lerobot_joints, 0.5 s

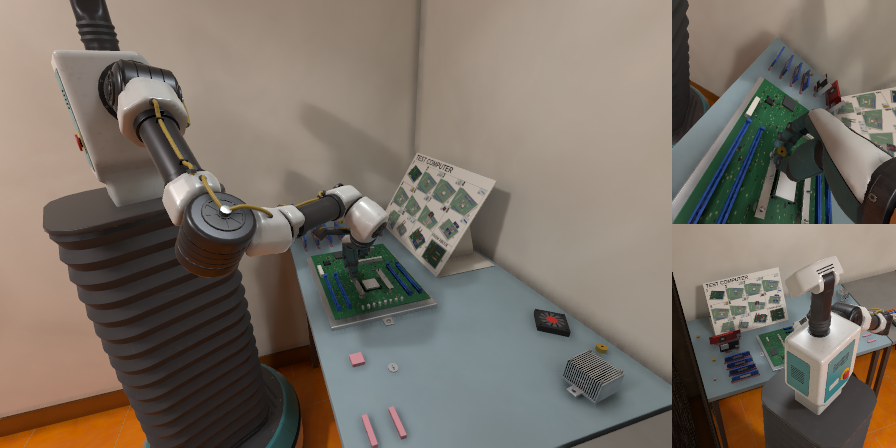R joints -14 55 106 84 -60 -55, 346 -362 58, 1 2 -100, 52 85 3, 8, tips 14 35 123, 24 57 126, 6 58 125, -10 42 56, -22 42 51. Torso joints 424. Base. Camera -132 -881 510, 58 70 -41, 75 -66 -6
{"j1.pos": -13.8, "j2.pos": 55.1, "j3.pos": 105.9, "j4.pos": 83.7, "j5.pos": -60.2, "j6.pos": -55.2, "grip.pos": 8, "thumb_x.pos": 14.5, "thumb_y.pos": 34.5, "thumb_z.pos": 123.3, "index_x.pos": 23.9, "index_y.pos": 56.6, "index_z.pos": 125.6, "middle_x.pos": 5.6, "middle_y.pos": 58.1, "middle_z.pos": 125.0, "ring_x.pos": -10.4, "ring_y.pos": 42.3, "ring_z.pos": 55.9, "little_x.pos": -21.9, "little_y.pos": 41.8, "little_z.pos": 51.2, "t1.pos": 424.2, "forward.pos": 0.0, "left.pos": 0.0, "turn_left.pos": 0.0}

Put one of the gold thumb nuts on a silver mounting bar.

{"j1.pos": -27.6, "j2.pos": 49.5, "j3.pos": 117.6, "j4.pos": 38.1, "j5.pos": -42.7, "j6.pos": 6.8, "grip.pos": 0, "thumb_x.pos": 17.4, "thumb_y.pos": 47.7, "thumb_z.pos": 120.2, "index_x.pos": 22.0, "index_y.pos": 45.8, "index_z.pos": 121.7, "middle_x.pos": 5.6, "middle_y.pos": 51.4, "middle_z.pos": 122.1, "ring_x.pos": -10.6, "ring_y.pos": 42.5, "ring_z.pos": 55.6, "little_x.pos": -21.5, "little_y.pos": 41.7, "little_z.pos": 51.2, "t1.pos": 424.1, "forward.pos": 0.0, "left.pos": 0.0, "turn_left.pos": 0.0}
